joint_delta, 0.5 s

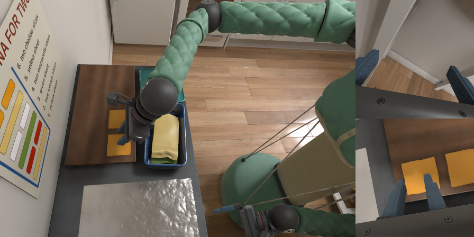R joints 73 27 -74 97 -130 89 65, 882 -17 968, 45 -1 -89, -1 -100 0, 30. L joints -24 8 -5 132 -6 -44 -145, 560 242 735, 90 0 -44, 17 -93 34, 110. Torso joints 672. Camera 847 303 1559, -19 -52 -83, -98 13 15

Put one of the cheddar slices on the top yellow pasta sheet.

R487493492476486477493500
